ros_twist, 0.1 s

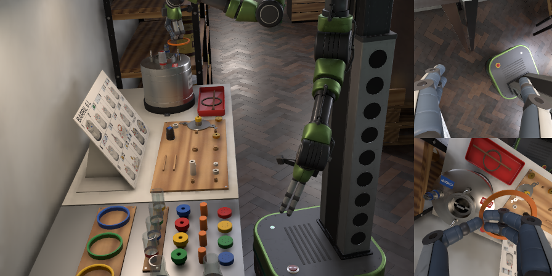R 478 -417 308, 3 -6 -100, -36 93 -6, 1, tips 0 -9 129, 12 9 131, -12 8 131. L 240 340 12, 21 -27 -94, -52 -84 12, 126, tips 0 75 145, 12 -74 147, -12 -74 147. Base. Camera 670 1498 868, -14 -87 -47, -98 19 -6

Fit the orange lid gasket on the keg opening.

right_twist: {linear: {x: 0.110, y: -0.203, z: 0.004}, angular: {x: 0.03, y: -0.02, z: -0.05}}
right_gripper: {position: 0.000}
right_thumb: {thumb_x: 0.000, thumb_y: 0.000, thumb_z: 0.000}
right_index: {index_x: 0.000, index_y: 0.000, index_z: 0.000}
right_middle: {middle_x: 0.000, middle_y: 0.000, middle_z: 0.000}
left_twist: {linear: {x: 0.000, y: 0.000, z: 0.000}, angular: {x: 0.00, y: 0.00, z: 0.00}}
left_gripper: {position: 0.126}
left_thumb: {thumb_x: 0.000, thumb_y: 0.000, thumb_z: 0.000}
left_index: {index_x: 0.000, index_y: 0.000, index_z: 0.000}
left_middle: {middle_x: 0.000, middle_y: 0.000, middle_z: 0.000}
cmd_vel: {linear: {x: 0.000, y: 0.000}, angular: {z: 0.00}}
